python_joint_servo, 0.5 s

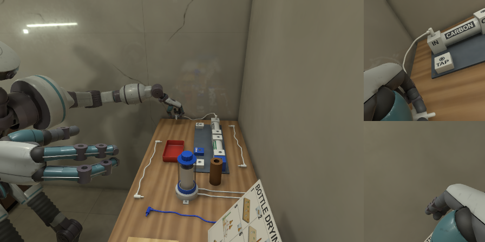R joints 75 34 -4 129 56 -77 96, 686 -140 511, 32 93 -21, 95 -32 1, 119, tips 21 -14 152, 30 130 154, 6 130 155. L joints -20 59 60 91 64 -57 12, 419 912 55, 5 1 -100, -81 -58 -5, 0, tips 23 -43 133, 27 -70 135, 9 -55 80. Torso joints 414. Base. Camera 984 -397 724, -33 84 -44, 93 37 -1
right.servo_j([1.302, 0.585, -0.076, 2.254, 0.970, -1.339, 1.672])
right.gripper.move(0.119)
right.move_thumb(0.021, -0.014, 0.152)
right.move_index(0.030, 0.130, 0.154)
right.move_middle(0.006, 0.130, 0.155)
left.servo_j([-0.358, 1.024, 1.046, 1.590, 1.114, -0.988, 0.209])
left.gripper.move(0.000)
left.move_thumb(0.023, -0.043, 0.133)
left.move_index(0.027, -0.070, 0.135)
left.move_middle(0.009, -0.055, 0.080)
torso.move(0.414)
base.move(0.000, 0.000, 0.000)

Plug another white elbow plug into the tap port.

left.servo_j([-0.397, 1.204, 0.921, 1.637, 0.782, -0.918, 0.181])
left.move_thumb(0.026, -0.062, 0.123)
left.move_index(0.031, -0.051, 0.124)
left.move_middle(0.009, -0.055, 0.079)
